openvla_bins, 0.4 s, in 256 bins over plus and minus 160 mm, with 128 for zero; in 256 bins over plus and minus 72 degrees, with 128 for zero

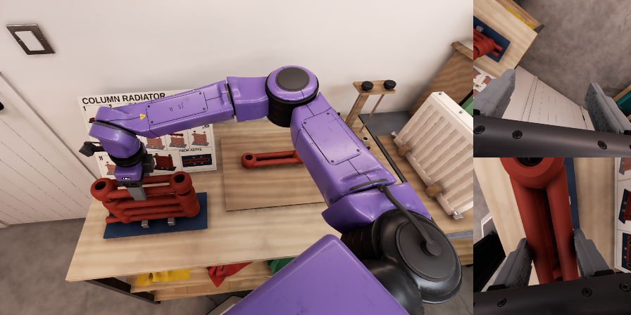R -252 74 584, -10 62 77, -11 -78 62, 56. L -540 88 230, 0 62 78, -84 43 -34, 94. Base. Head -33 52. Camera 695, 0 -62 -78

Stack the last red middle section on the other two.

128 135 137 128 128 128 120 128 128 128 128 128 128 255 128 128 128 128 128
